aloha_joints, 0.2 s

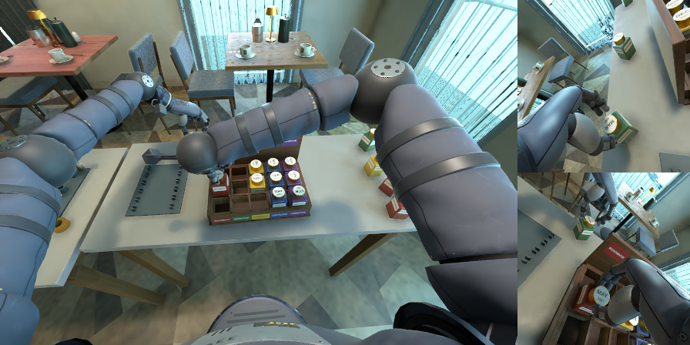R joints 99 2 -105 102 -120 85 -71, 483 82 121, 1 -2 -100, 100 -8 1, 29, tips 15 24 124, 24 68 125, 6 68 125, -10 42 56, -22 42 51. L joints 83 25 -85 42 114 -62 -55, 710 175 98, 0 0 -100, -45 90 0, 42, tips 15 -18 124, 24 -75 125, 6 -75 125, -10 -40 66, -22 -39 59. Torso joints 673. Base. Head -5 51. Camera 126 -6 559, 63 -5 -77, -9 -100 0
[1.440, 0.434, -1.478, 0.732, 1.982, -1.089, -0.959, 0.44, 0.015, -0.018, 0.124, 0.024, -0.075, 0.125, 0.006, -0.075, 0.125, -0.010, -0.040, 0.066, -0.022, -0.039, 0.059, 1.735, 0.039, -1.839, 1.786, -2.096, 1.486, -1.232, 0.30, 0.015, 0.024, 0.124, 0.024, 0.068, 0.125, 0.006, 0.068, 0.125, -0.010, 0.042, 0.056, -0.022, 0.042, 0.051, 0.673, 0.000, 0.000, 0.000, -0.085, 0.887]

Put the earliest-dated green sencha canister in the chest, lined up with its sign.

[1.422, 0.432, -1.474, 0.729, 1.977, -1.072, -0.963, 0.35, 0.015, -0.023, 0.124, 0.024, -0.070, 0.125, 0.006, -0.070, 0.125, -0.010, -0.040, 0.066, -0.021, -0.039, 0.059, 1.705, 0.031, -1.869, 1.778, -2.131, 1.469, -1.211, 0.15, 0.016, 0.036, 0.121, 0.023, 0.062, 0.124, 0.006, 0.062, 0.123, -0.011, 0.041, 0.057, -0.022, 0.042, 0.051, 0.673, 0.000, 0.000, 0.000, -0.084, 0.885]
